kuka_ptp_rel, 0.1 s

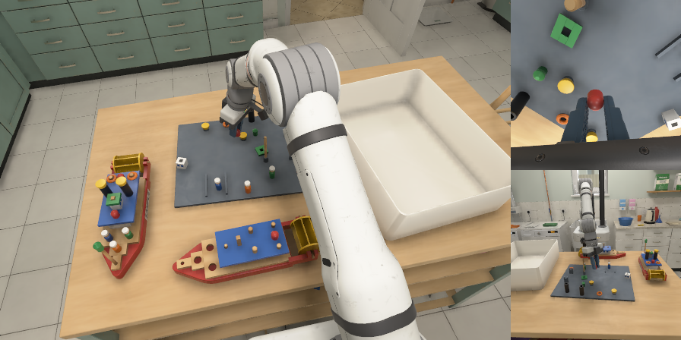R joints -8 52 75 10 44 134, 742 119 103, 14 14 -98, -73 69 -1, 18. Torso joints 568. Base. Camera 49 156 796, 60 -8 -79, -18 -98 -5

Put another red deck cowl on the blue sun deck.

PTP_REL {A1 -0.59, A2 -2.31, A3 4.41, A4 1.04, A5 -1.44, A6 -3.42}
GRIP(0.0)
